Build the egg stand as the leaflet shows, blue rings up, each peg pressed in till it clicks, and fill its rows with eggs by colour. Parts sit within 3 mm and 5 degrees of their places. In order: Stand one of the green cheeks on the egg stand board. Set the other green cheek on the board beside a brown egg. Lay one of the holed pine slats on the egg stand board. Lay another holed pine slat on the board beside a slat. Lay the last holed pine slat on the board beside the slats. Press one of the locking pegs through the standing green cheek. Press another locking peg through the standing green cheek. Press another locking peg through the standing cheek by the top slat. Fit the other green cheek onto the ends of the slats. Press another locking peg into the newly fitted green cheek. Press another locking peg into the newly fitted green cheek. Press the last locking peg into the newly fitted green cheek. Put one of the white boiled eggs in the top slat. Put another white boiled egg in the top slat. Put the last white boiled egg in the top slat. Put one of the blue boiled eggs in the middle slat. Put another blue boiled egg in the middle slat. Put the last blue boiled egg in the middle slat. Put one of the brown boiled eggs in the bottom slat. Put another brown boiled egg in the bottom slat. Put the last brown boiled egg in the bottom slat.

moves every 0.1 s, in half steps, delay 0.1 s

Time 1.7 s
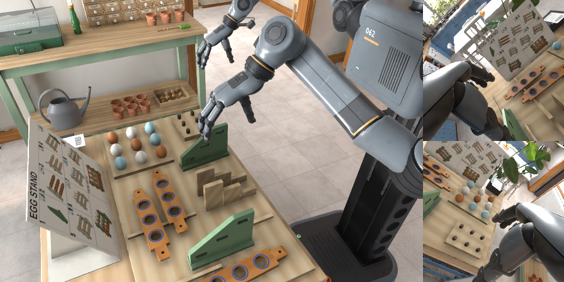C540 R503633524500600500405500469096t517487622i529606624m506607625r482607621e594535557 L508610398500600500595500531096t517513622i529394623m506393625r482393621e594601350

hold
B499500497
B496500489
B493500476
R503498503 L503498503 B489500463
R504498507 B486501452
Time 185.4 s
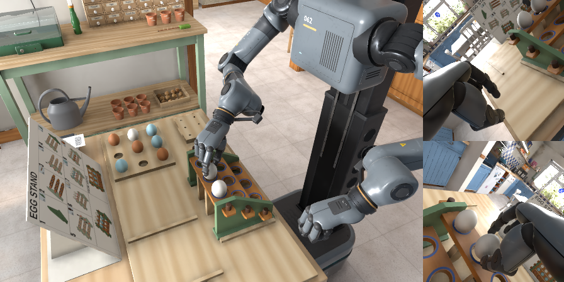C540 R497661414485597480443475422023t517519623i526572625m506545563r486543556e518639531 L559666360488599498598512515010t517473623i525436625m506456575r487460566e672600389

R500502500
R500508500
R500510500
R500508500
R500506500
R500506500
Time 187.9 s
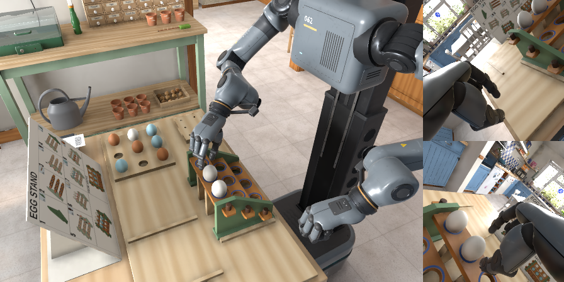C540 R493656418485597480443475422029t517515623i526578625m506544574r487540566e515637535 L560667360488599499598512515010t517473623i525436625m506456575r487460566e672601389

R427504577
R428506575
R426506575
R427504577
R427504577
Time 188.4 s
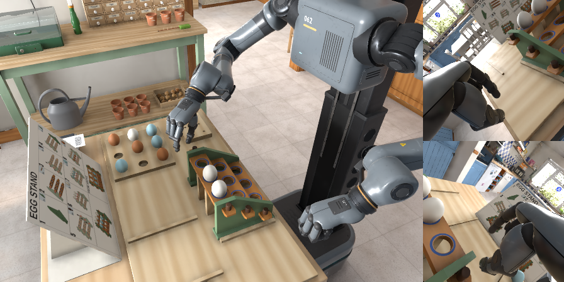C540 R476657436485597480443475422029t517515623i526578625m506544575r487540567e513632554 L560666361488599498598512515010t517473623i525436625m506456575r487460566e672600389

R427504577e497460560
R427506577
R427506577500500500500
R426508575
R426512575
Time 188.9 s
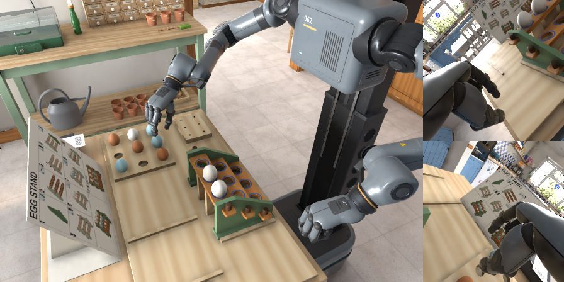C540 R456658457485597480443475422029t517515623i526578625m506544575r487540567e513622569 L560666361488599498598512515010t517473623i525436625m506456575r487460566e672600389

R428520575
R430526574
R432532573
R431536572
R432540569
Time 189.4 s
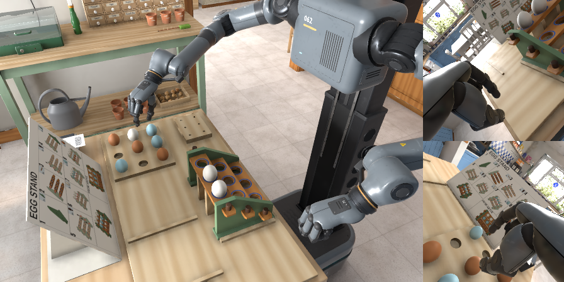C540 R435665479485597480443475422029t517515623i526578625m506544575r487540567e512613576 L560666361488599498598512515010t517473623i525436625m506456575r487460566e672600389

R437542565
R447540556
R460540543
R475536527
R486532515
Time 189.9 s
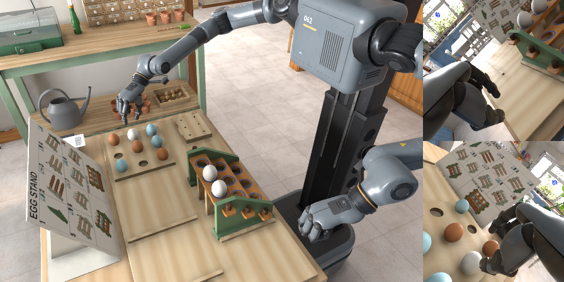C540 R420676494486597480443475422029t517515623i526578625m506544575r487540567e510611573 L559666361488599498598512515010t517473623i525436625m506456575r487460566e672600389

R496520506
hold
hold
hold
R503516495
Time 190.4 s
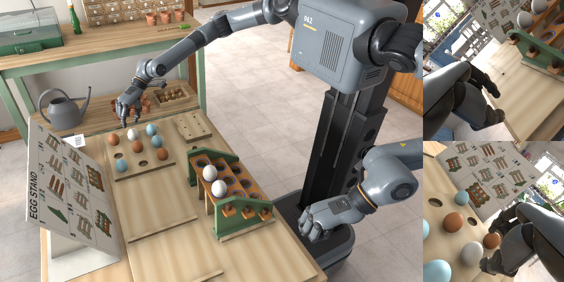C540 R419680496486597480443475422029t517515623i526578625m506544575r487540567e509613572 L560666361488599498598512515010t517473623i525436625m506456575r487460566e672600389

R505532490
R505540490
R504538492500502500500
R503532495
R501524497
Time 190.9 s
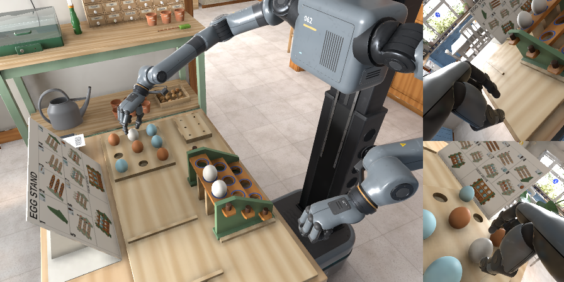C540 R419688494486597480443475422029t517515623i526578625m506544575r487540567e509617569 L559666360488599498598512515010t517473623i525436625m506456575r487460566e672600389

R502514499
hold
hold
hold
Rt500505500i499494500
hold
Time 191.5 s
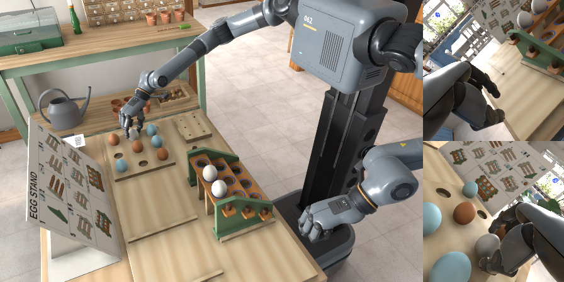C540 R420691494485597480443475422029t517515623i526578625m506544575r487540567e510618567 L560666361488599498598512515010t517473623i525436625m506456575r487460566e672600389

Rt500505500i499494500
Rt500501500i500498499
Rt501504500i500494499m500500499r500500499
Rt501509499i499490498m500500497r500500497
Rt501511498i499489498
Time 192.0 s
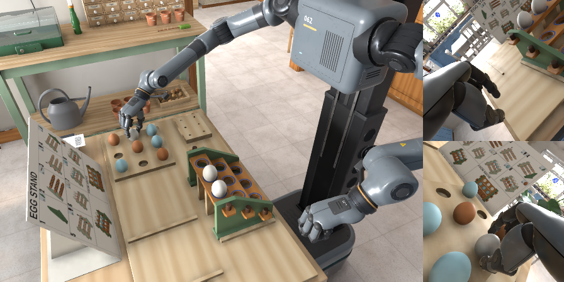C540 R420691494485597480443475422024t516518624i526572625m506544574r487540566e510618567 L560666361488599498598512515010t517473623i525436625m506456575r487460566e672600389

Rm500500497r500500497
R500484500t501512498i499489498m500500497r500500497e496486508
R500458500m500500497r500500497
R509434490m500500497r500500497
R528420476
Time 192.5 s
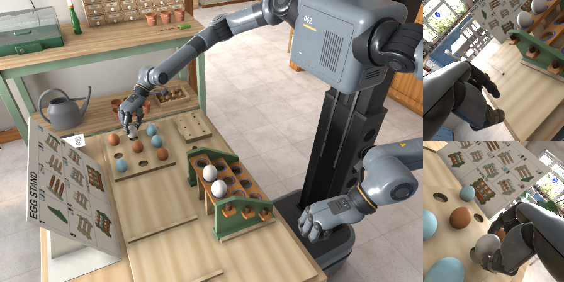C540 R420685494485597480442475422023t515519623i526572625m506544569r487540561e509616569 L559667360488599498598512515010t517473623i525436625m506456575r487460566e672600389

R544416462t503511498m500500497r500501497
R554418454
R557422449m500500497r500501498
R559426449
R563434443m500501498r500501499
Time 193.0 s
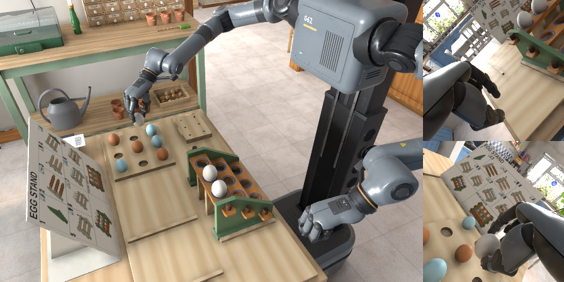C540 R432664483485597480442475422023t516518623i526572625m506544565r487542558e512610577 L560666361488599498598512515010t517473623i525436625m506456575r487460566e672600389

R568444439
R575458435
R578470432
R580484429499498498500
R581494428
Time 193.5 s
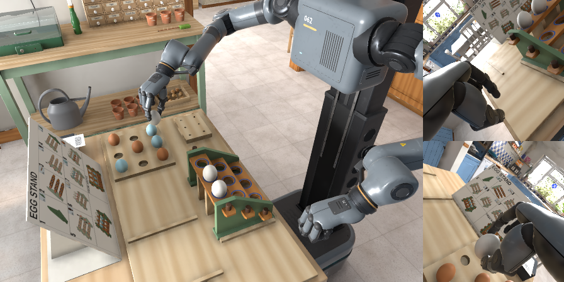C540 R449652468485597480442475422023t516518623i526572625m506545564r486542557e512613576 L560666361488599498598512515010t517473623i525436625m506456575r487460566e672600389

R581500428
R581502428
R581504428e498538450
R583504428e497536446
R582504430
